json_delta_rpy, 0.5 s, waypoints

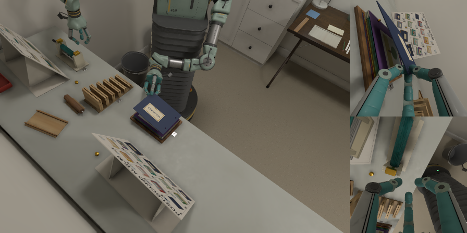R 263 -530 156, 0 0 -100, -69 73 1, 31, tips 0 -24 147, 20 12 146, -20 12 147. L 543 -129 90, 99 -6 -8, 9 13 99, 0, tips 0 9 146, 5 -4 145, -5 -4 144. Base. Camera 1270 -103 968, -56 9 -82, -2 99 12

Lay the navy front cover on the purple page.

{"right": {"position": {"x": -0.1, "y": 0.1, "z": -0.1}, "thumb": {"thumb_x": 0.0, "thumb_y": -0.7, "thumb_z": -0.7}, "index": {"index_x": -0.6, "index_y": 0.7, "index_z": -0.5}, "middle": {"middle_x": 0.4, "middle_y": 0.5, "middle_z": -0.2}}, "left": {"position": {"x": 1.6, "y": 0.1, "z": -13.0}, "rotation": {"roll": -1.1, "pitch": -0.5, "yaw": -0.6}, "grip": 0.20, "thumb": {"thumb_x": -3.0, "thumb_y": -26.0, "thumb_z": -19.0}, "index": {"index_x": -19.1, "index_y": 23.9, "index_z": -21.0}, "middle": {"middle_x": 27.0, "middle_y": 16.7, "middle_z": -24.7}}, "base": {"forward": -0.2, "left": 0.1, "turn_left": 0.0}}
